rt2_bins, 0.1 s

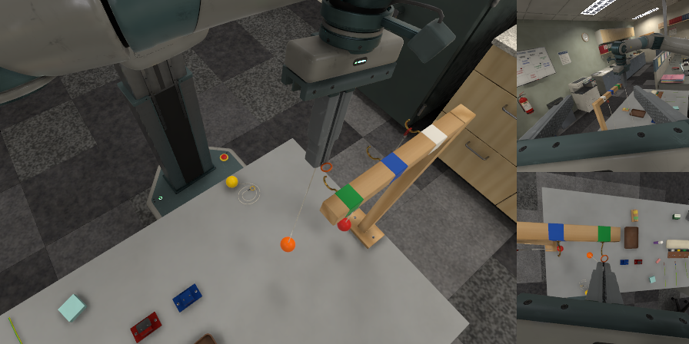R 627 -19 1354, 17 -21 -96, -18 -97 18, 3. L 423 439 1534, 61 -79 -7, -79 -60 -13, 128. Camera 763 -239 1729, -39 31 -87, 62 78 0

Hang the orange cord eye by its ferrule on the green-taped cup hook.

0 129 128 126 130 125 128 255 128 128 128 128 128 128 0
